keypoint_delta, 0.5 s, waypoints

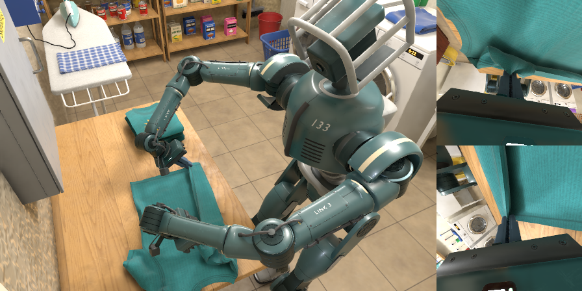R -116 892 865, 58 77 25, -74 63 -22, 4. L -45 858 537, 56 79 26, -36 -5 93, 3. Base. Camera 928, 0 68 74, 100 0 0

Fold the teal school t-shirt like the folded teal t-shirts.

R493504496500500502493505500 L499511489497499504500500496 B500500500
